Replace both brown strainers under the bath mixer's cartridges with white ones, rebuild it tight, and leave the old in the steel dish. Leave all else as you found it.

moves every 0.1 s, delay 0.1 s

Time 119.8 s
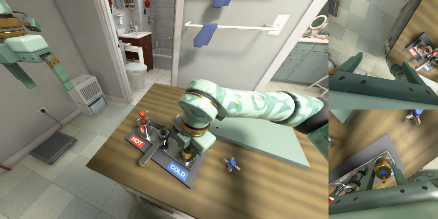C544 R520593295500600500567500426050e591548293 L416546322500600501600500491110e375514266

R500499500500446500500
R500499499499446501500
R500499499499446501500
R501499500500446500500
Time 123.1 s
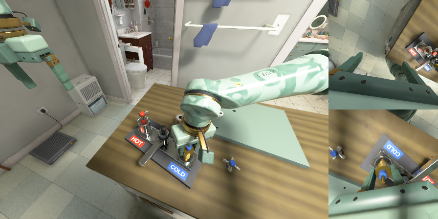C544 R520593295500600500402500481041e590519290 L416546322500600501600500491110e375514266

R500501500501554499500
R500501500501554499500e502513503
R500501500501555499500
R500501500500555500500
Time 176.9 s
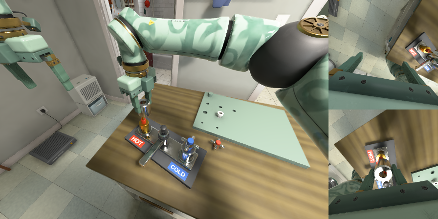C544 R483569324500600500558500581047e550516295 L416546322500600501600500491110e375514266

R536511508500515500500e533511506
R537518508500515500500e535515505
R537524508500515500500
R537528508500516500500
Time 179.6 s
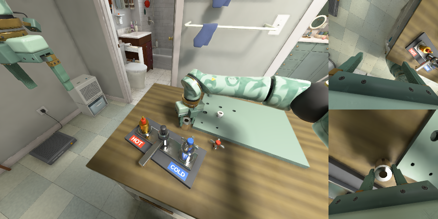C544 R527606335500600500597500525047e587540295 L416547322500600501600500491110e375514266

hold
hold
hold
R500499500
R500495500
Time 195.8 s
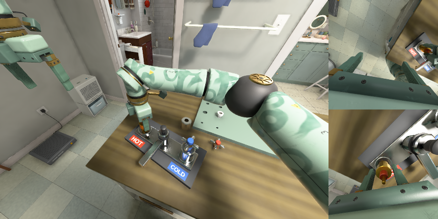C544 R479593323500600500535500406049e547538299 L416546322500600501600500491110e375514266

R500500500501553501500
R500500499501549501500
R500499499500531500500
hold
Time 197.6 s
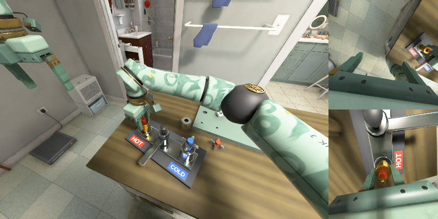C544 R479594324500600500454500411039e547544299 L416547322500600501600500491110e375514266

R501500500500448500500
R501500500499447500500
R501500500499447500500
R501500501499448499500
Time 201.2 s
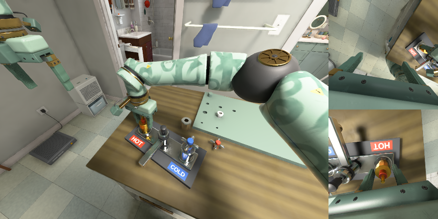C544 R479593324500600500417500555049e546526297 L416547322500600501600500491110e375514266

R500500499501553501500
R500500500501552500500e501508502
R500500500501552500500
R500500499500553500500
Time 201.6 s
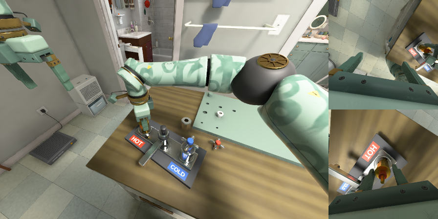C544 R479593324500600500479500598049e546528297 L416546322500600501600500491110e375514266

R500499499501553500500
R500499499501553500500
R500500500501553500500
R500500500500553501500
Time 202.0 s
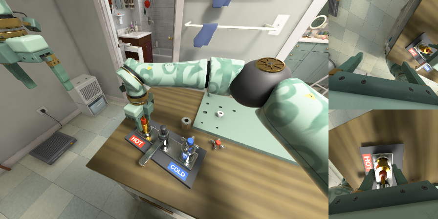C544 R479593324500600500554500584049e547530298 L416546322500600501600500491110e375514266

R500499499500552501500
R501499499501552500500
R500500499501553500500
R500500500501553500500
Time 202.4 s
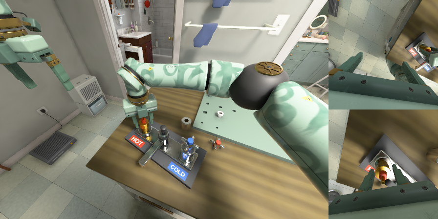C544 R479593324500600500597500523049e547532298 L416546322500600501600500491110e375514266

R500500500500552500500e500510501
R500499499500552500500
R500500499500553500500
R500500499501553500500
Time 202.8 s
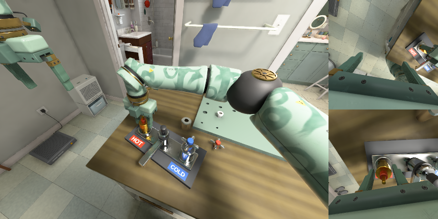C544 R479593324500600500586500449049e547535298 L416546322500600501600500491110e375514266

R500500499501552500500
R500499499501552500500
R500499499501553500500
R500499499500553500500
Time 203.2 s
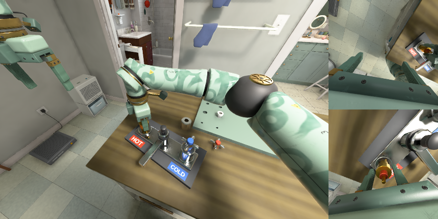C544 R479593324500600500526500403049e547538299 L416547322500600501600500491110e375514266

R500500500500552501500e500513500
R500500500501549501500
R500500499501531500500
R500499499500512500500
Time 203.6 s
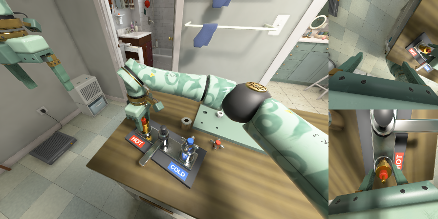C544 R479593324500600500455500411049e547543299 L416547322500600501600500491110e375514266

hold
R501500500500500500460
R500500500500499500460
R500500499500499500460
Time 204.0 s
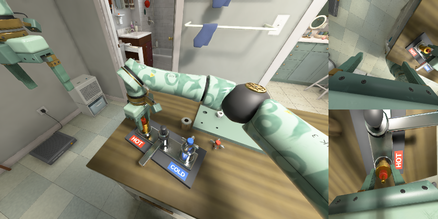C544 R479593324500600500451500413039e547543299 L416547322500600501600500491110e375514266

hold
hold
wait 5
R500500500500478500500
R500500500500455500500
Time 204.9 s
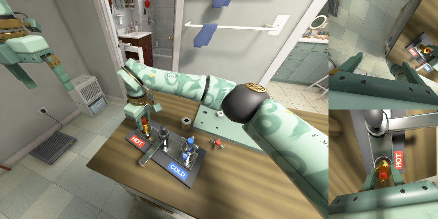C544 R479593324500600500455500411039e547543299 L416547322500600501600500491110e375514266

R501499500500445499500
R501499500500444499500
R501498501500444499500
R501498501499445499500
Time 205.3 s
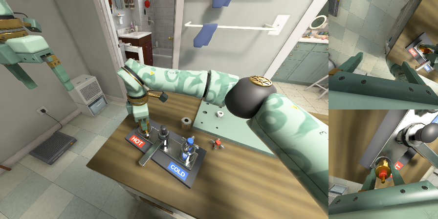C544 R479593324499600500532500405039e548539299 L416547322500600501600500491110e375514267

R501498501499444499500
R501498501500444499500
R501498501500444499500
R501498501500445499500
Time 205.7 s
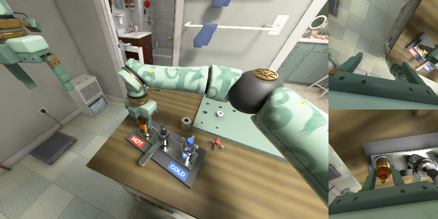C544 R479593323499600500591501459039e548535299 L416547322500600501600500491110e375514267

R501498501500444498500
R501498501500444498500e496494499
R501498502500444498500
R501498502500444498500
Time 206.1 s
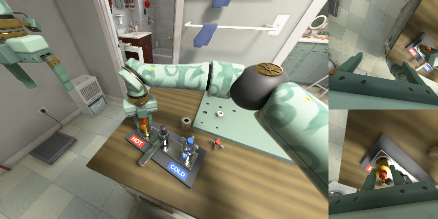C544 R479593323499600500592501538039e548532298 L416546322500600501600500491110e375514266

R500498502500444499500
R500498502500445499500
R500498501501445499500
R500498501500444499500
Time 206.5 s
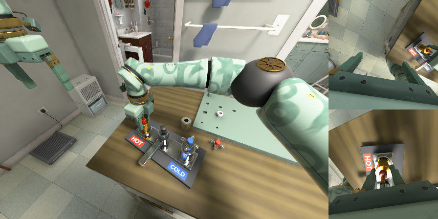C544 R479593323499600499536501593039e547530298 L416546322500600501600500491110e375514266

R500498501500444499500
R500498501500444499500
R500498501500444499500
R500498501500444499500
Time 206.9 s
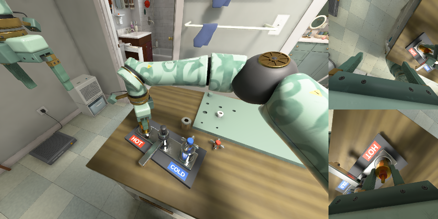C544 R479593323500600500456500590039e546527297 L416546322500600501600500491110e375514266

R500498501500444499500
R501498501500444499500
R501498501500444499500
R501498501500448499500
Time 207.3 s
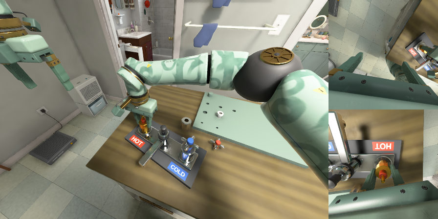C544 R479593323499600500404499529039e546526297 L416546322500600501600500491110e375514266

R501498500500467499500
hold
hold
hold
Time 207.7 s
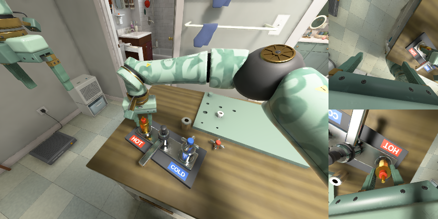C544 R479593323500600500401500489039e546524296 L416546322500600501600500491110e375514266

R501491500
R500482500
R500475500
R500472499
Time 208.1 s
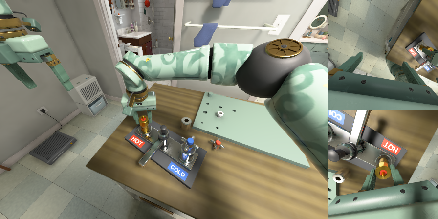C544 R479588324500600500401500490039e546522296 L416546322500600501600500491110e375514266

R500472499
R500474499
R503480502500501500500
R507486505500504500500
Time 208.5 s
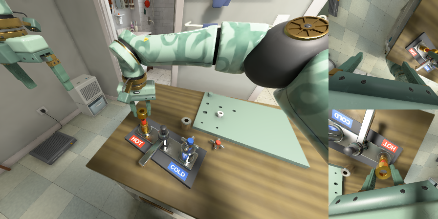C544 R479577324500600500400500490039e545516294 L416546322500600501600500491110e375514266

R514493511500507500500
R520498517500509500500
R524505521500510500500
R527511523500511500500
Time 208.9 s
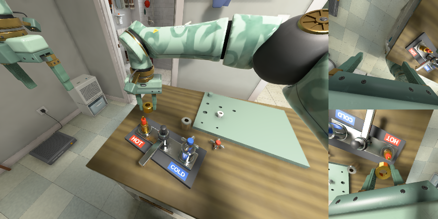C544 R486575329500600500400500501039e549515294 L416546322500600501600500491110e375514266

R528518524500511500500
R528524524500510500500
R528529525501510500500
R527532524501510500500
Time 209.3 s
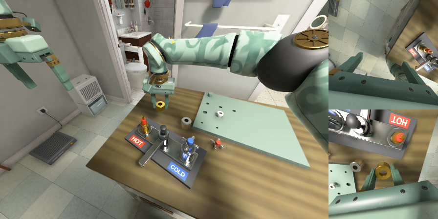C544 R498584340500600500401500516039e555520296 L416546322500600501600500491110e375514266

R525533522501510500500
R522533519500510500500
R516532514500510500500
R510530509501510500500
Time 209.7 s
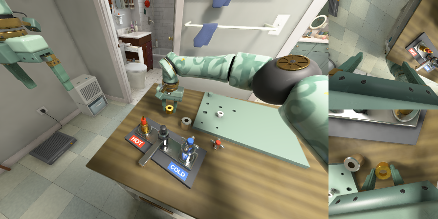C544 R508599349500600499405500531039e559529299 L416546322500600501600500491110e375514266

R505525504501508500500
R502519500500505500500
R500510499500503500500
hold
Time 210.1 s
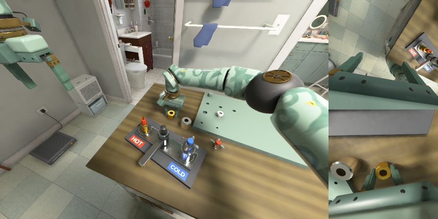C544 R510609350500600500409500541039e559536300 L416546322500600501600500491110e375514266

hold
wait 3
R500498499
hold
hold
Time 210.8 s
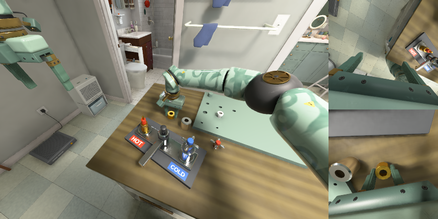C544 R510609350500600500409500541039e559537300 L416546322500600501600500491110e375514266

hold
R500504500
R500508500
R500507499
R500504499
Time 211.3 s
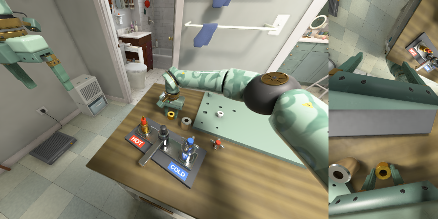C544 R510611350500600500409500541039e559538300 L416546322500600501600500491110e375514266

hold
hold
hold
R500500500500500500517
hold
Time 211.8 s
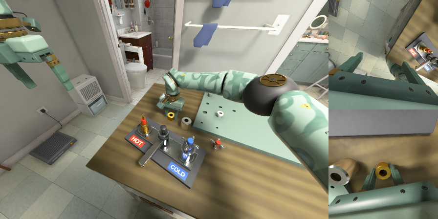C544 R510612350500600500409500541039e559538300 L416546322500600501600500491110e375514266

hold
R500500499
R500495499
R500486499
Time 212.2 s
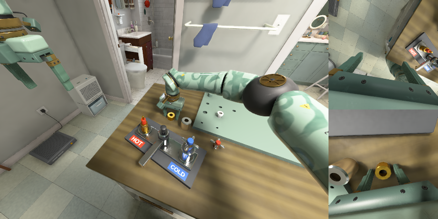C544 R509612350500600500409500541056e559539300 L416546322500600501600500491110e375514266

R500476499
R501470499
R499466498500502500500
R495463494500505500500
